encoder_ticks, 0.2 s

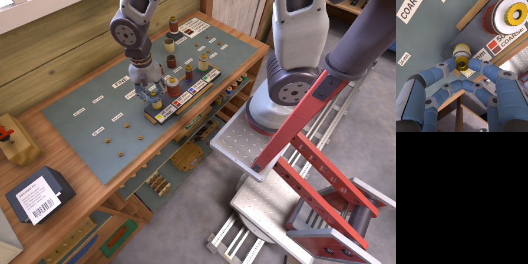R joints -33 18 127 0 35 167, 636 227 935, 0 0 -100, -70 -71 0, 16, tips 19 -15 146, 18 17 146, -18 5 143, -18 -5 142. Torso joints 402. Base. Camera 237 460 1444, 31 -38 -87, -77 -64 1
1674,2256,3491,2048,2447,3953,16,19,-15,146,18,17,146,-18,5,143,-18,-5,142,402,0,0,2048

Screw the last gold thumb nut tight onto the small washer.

1674,2255,3491,2049,2448,3992,1,18,9,134,19,-17,128,-18,-18,129,-18,17,129,402,0,0,2048
